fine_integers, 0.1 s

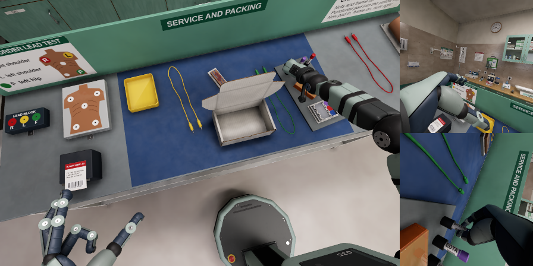R 767 -239 60, 55 -56 -62, 71 70 -1, 0, tips 13 31 104, 14 51 105, 6 37 57, -8 34 50. L 362 402 497, 83 -36 -42, -50 -82 -29, 81, tips 13 11 103, 20 -89 104, 5 -89 105, -8 -33 56. Base. Camera 350 261 779, 29 -5 -95, -24 -97 -2
76655,-23874,5997,8766,20986,-4364,23,1277,3102,10416,1371,5095,10495,550,3675,5659,-829,3376,5025,36174,40213,49687,24338,-9351,16721,8060,1261,1061,10321,1968,-8893,10430,549,-8945,10526,-837,-3345,5582,0,0,0

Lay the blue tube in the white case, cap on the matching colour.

76688,-23923,7659,8765,20984,-4366,52,1340,3971,10077,1505,4100,10176,549,3678,5403,-831,3375,4950,36183,40207,49686,24336,-9353,16725,8060,1259,1026,10333,1975,-8899,10427,556,-8947,10526,-834,-3346,5571,-5,-12,1
